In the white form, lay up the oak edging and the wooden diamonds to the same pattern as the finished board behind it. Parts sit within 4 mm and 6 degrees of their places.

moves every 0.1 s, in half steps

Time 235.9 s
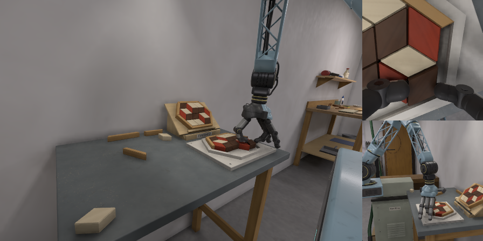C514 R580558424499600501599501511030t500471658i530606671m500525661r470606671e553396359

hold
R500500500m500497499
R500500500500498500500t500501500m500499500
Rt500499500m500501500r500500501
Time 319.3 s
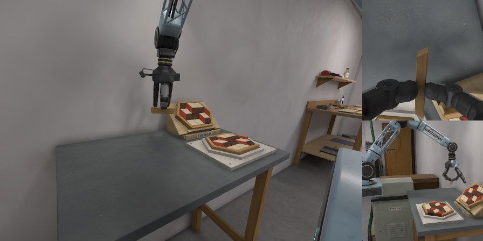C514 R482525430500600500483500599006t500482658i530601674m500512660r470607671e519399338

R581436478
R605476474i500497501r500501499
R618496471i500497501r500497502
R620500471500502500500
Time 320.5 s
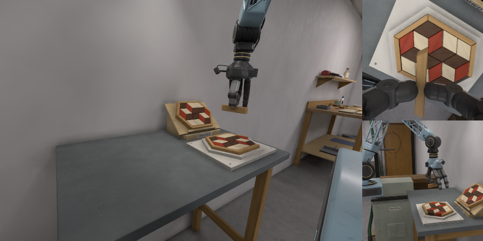C514 R558519421499600500552500586006t500482658i530595676m500512660r470597675e549381327

R619504537500558498500
R612512546500558498500
R602534547500556500500
R589558540500556500500
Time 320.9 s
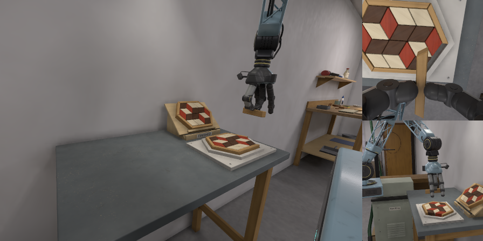C514 R581524430499600500583501555006t500482658i530595676m500512660r470596676e548386340

R561586527500556498500
R530606513500554498500
R507600506500546498500
R500578500502536499500
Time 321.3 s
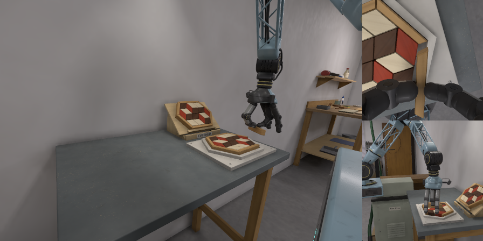C514 R588543433500600499597501524006t500482658i530595676m500512660r470596676e543398358

R499552498502524499500
R498530500502514500500
R498514500500506500500
hold
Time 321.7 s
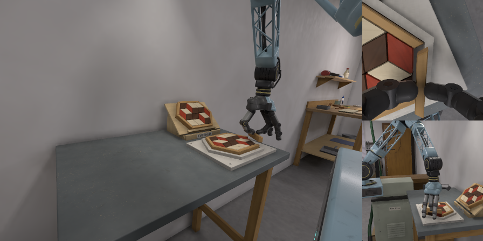C514 R588551433500600499599500511006t500482658i530595676m500512660r470596676e541403363

hold
hold
R500504502501500502500
R500510502503500503500t500503499i500501500m500495498
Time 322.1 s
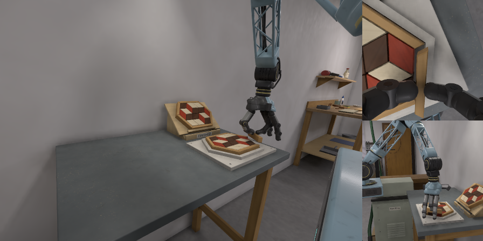C514 R588551433499600500599501511006t500482658i530595676m500512660r470596676e541403363

R502518500i500503499r500502499
R500520500i500504498m500496498r500504498e497512512
R492516500i500505497r500505498e492510506
R488510499i500505497r500506497e493504502
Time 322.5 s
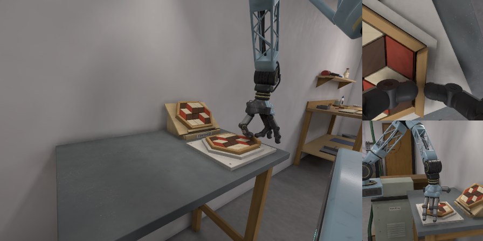C514 R587555433499600501599501511006t500482658i530599674m500512660r470599674e541404365

R490508498i500505497r500505498e496502501
R496510499t500502499i500504498r500504498e499504504
R500510500i500504498r500503498e501506506
R500508500e501504506
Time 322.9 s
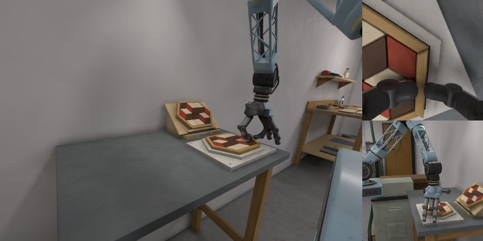C514 R586557433499600501599501511006t500482658i530605671m500512660r470604671e541405365

R500506500i500502499r500502499e501504504
R500504500i500502499r500502499e501502502
Rr500502499e501502502
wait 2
Rt500501499m500498499
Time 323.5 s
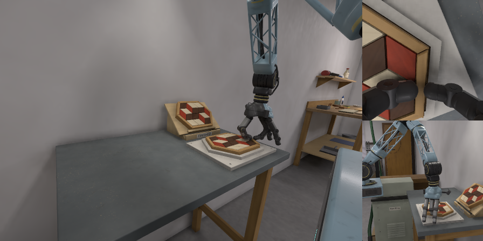C514 R586558433499600501599501511006t500482658i530607670m500512660r470607670e541405366

Rt500500501m500499500r500499500
Rt500499500m500501500
hold
Rt500498500m500502500r500501500
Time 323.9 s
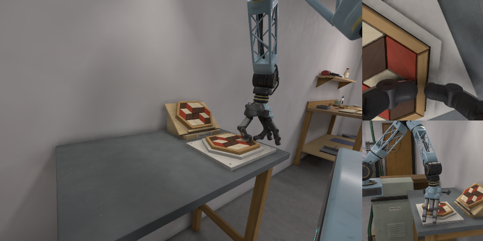C514 R586558433499600501599501511008t500481658i530607670m500512660r470606670e541405366

Rt500497500i500505497m500505500r500506497
Rt500494500i500510493m500508500r500510494
Rt500491500i500513491m500510500r500512491
R500492500t500489501i500512491m500511500r500511491
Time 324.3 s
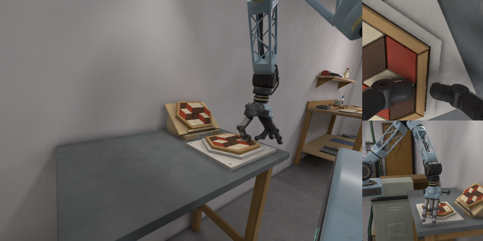C514 R586558433499600501599501511023t500475658i530618663m500521660r470617663e541405366

R500482500t500488500i500508494m500512500r500508493
R496466501t500488502i500505496m500512500r500506496
R486450505t500488507m500512505
R466438512t500489512i500501499m500511510r500502499
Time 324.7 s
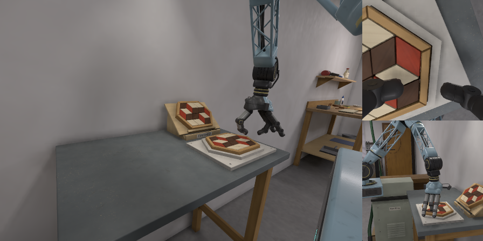C514 R584549434499600501599501511051t500461662i530624657m500536663r470624657e540402362

R445430522t500488515m500507512
R422430533498500500500t500488511m500507511
R409434538499500498500t500489506i500502498m500511508e451502466
R415446535499500498500t500489502m500513505
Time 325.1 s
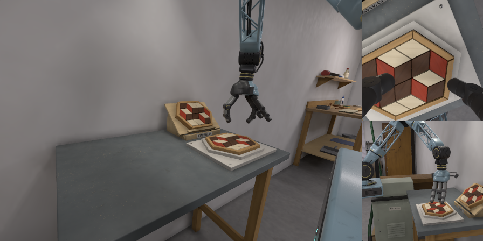C514 R569536440500600501599500511075t500448676i530623659m500546676r470625657e532399353

R432458527t500489500m500513502
R458472519t500489500m500512501
R474484512t500489499m500512500
Rt500489499m500512500
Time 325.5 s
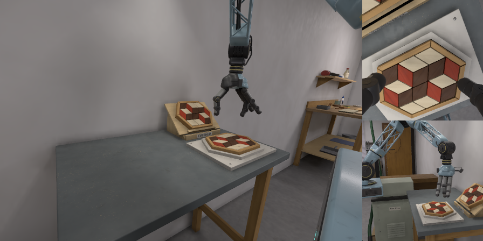C514 R558529445500600500599500511107t500433676i530623659m500563678r470625657e528400350

Rt500487500m500512500
R500500500t500488500m500511500
Rt500489500m500511500
Rt500491501m500511500
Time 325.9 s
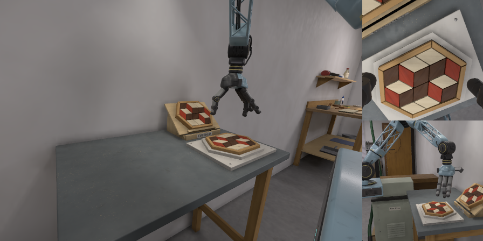C514 R558529445500600500599500511135t500419676i530623659m500578678r470625657e528400350

Rt500491501m500511500
Rt500492501m500511500
hold
Rt500495499m500503500
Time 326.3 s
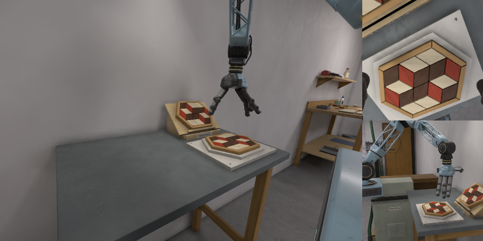C514 R558529445500600500599500511152t500410677i530623659m500591678r470625657e528400350

hold
hold
hold
hold
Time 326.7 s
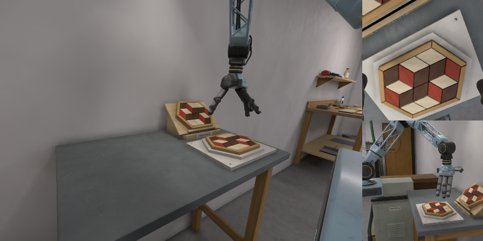C514 R558529445500600500599500511152t500408676i530623659m500591678r470625657e528400350

hold
hold
hold
hold
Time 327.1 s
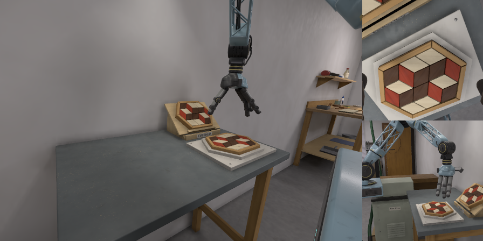C514 R558529445500600501599500511152t500407676i530623659m500591678r470625657e528400350

done
